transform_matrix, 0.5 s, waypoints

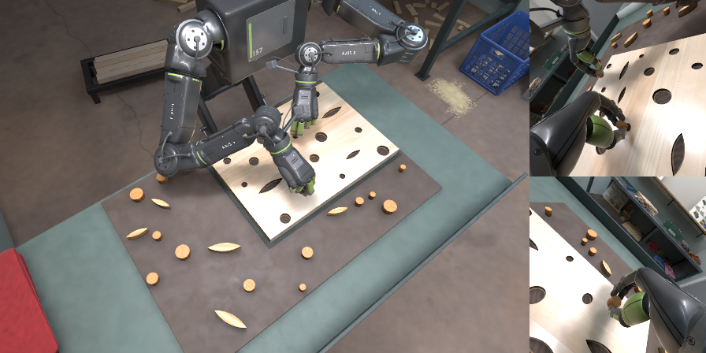R 457 -163 90, 3 1 -100, 98 18 4, 15, tips 15 32 124, 24 61 125, 6 63 125, -10 43 56, -22 42 51. L 290 -38 74, 2 -2 -100, -77 64 -3, 9, tips 16 -35 124, 24 -60 125, 6 -58 125, -10 -43 56, -22 -42 51. Base. Camera 785 -522 937, -41 30 -86, 59 81 0
right matrix: -0.183 0.983 0.035 0.457 0.983 0.183 0.010 -0.163 0.003 0.036 -0.999 0.090; gripper: 0.015; thumb: 0.015 0.032 0.124; index: 0.024 0.061 0.125; middle: 0.006 0.063 0.125; ring: -0.010 0.043 0.056; little: -0.022 0.042 0.051
left matrix: -0.639 -0.769 0.023 0.290 -0.769 0.639 -0.019 -0.038 0.000 -0.030 -1.000 0.074; gripper: 0.009; thumb: 0.016 -0.035 0.124; index: 0.024 -0.060 0.125; middle: 0.006 -0.058 0.125; ring: -0.010 -0.043 0.056; little: -0.022 -0.042 0.051
base: 0.000 0.000 0.000

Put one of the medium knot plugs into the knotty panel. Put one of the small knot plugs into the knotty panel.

right matrix: -0.332 0.943 0.028 0.439 0.943 0.332 0.014 -0.117 0.004 0.031 -1.000 0.076; gripper: 0.001; thumb: 0.016 0.037 0.123; index: 0.023 0.059 0.124; middle: 0.006 0.061 0.124; ring: -0.011 0.042 0.057; little: -0.021 0.042 0.052
left matrix: -0.640 -0.768 0.023 0.290 -0.768 0.640 -0.019 -0.037 0.000 -0.030 -1.000 0.073; gripper: 0.000; thumb: 0.015 -0.040 0.123; index: 0.023 -0.056 0.124; middle: 0.006 -0.056 0.124; ring: -0.010 -0.043 0.057; little: -0.021 -0.042 0.052
